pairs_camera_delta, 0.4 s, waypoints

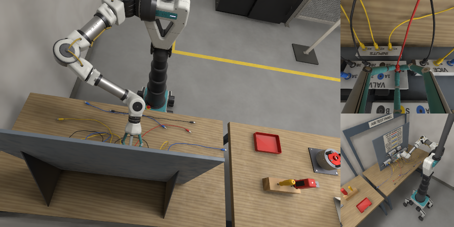R -211 230 995, -17 94 29, 87 28 -41, 13, tips 0 -11 199, 9 8 199, -14 8 199. Base. Camera 1964, 13 -44 -89

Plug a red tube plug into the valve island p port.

position x=+0 y=+5 z=-4 rotation rx=-0.1 ry=+0.0 rz=+0.0 grip=-13 thumb thumb_x=+0 thumb_y=+9 thumb_z=-3 index index_x=-7 index_y=-12 index_z=-4 | base forward=+0 left=+0 turn_left=+0.0
